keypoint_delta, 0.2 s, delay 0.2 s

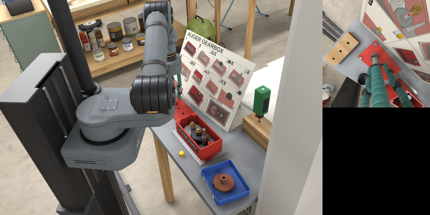R -37 806 1039, 0 100 -2, 88 1 47, 46. Base. Camera 1722, -7 64 76, 99 11 0

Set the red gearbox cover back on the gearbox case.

R500502499501501502501500502 B500500500
